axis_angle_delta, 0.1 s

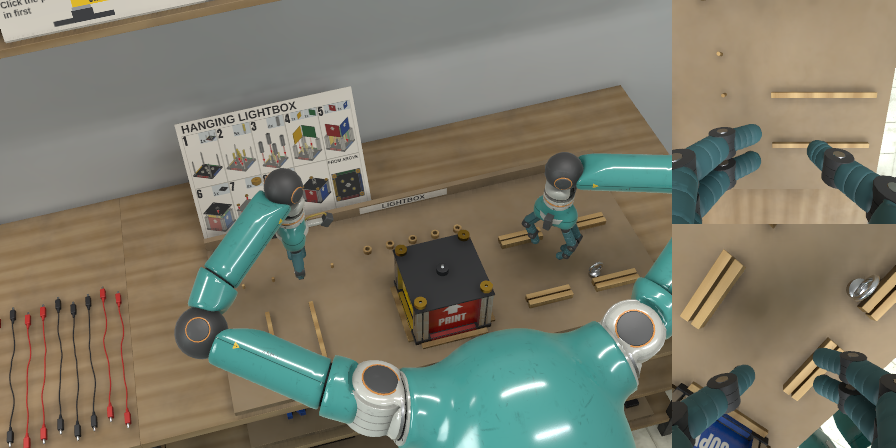R 410 -229 130, 1 -1 -100, -73 -68 0, 44, tips 0 -31 145, 12 30 146, -12 30 146. L 456 305 205, 0 0 -100, -100 5 0, 34, tips 0 26 146, 12 -25 147, -12 -25 146. Base. Camera -558 350 1549, 63 -8 -77, -22 -97 -8

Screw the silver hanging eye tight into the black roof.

right position: -1.0 -3.1 -1.2; rotation: -0.03 0.02 1.00 20.0; gripper: 4.4; thumb: 0.0 0.0 0.0; index: 0.0 0.0 0.0; middle: 0.0 0.0 0.0
left position: 0.0 -0.1 0.0; gripper: 3.4; thumb: 0.0 0.0 0.0; index: 0.0 0.0 0.0; middle: 0.0 0.0 0.0
base: 0.0 0.0 0.0
